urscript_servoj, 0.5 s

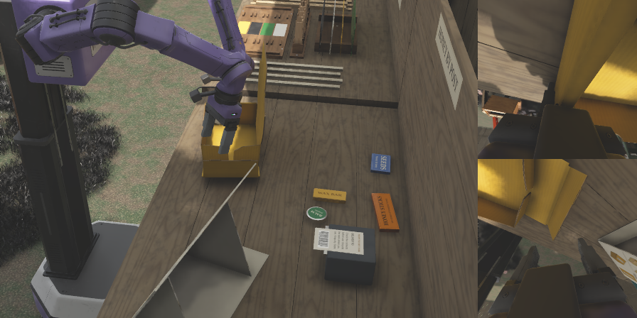R joints 120 27 36 91 -31 -81 20, 491 -218 160, -22 -11 -97, 66 -75 -7, 79. L joints 102 15 34 86 -27 -61 62, 432 129 23, -34 -5 -94, 14 -99 0, 13. Torso joints 815. Base. Camera 750 -1527 1011, -12 82 -56, 99 15 0
servoj([2.0894, 0.4720, 0.6314, 1.5955, -0.5381, -1.4197, 0.3540]) # right
rq_move(40) # right
servoj([1.7812, 0.2583, 0.5907, 1.5007, -0.4704, -1.0683, 1.0894]) # left
rq_move(219) # left
set_torso([0.815])
set_base([0.000, 0.000, 0.0000])

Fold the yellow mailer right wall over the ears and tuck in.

servoj([2.0487, 0.4828, 0.4901, 1.4288, -0.3396, -1.5070, 0.6345]) # right
servoj([1.7402, 0.2549, 0.6023, 1.4484, -0.4353, -1.1140, 1.0691]) # left
rq_move(235) # left
set_torso([0.813])
set_base([0.000, 0.000, 0.0004])
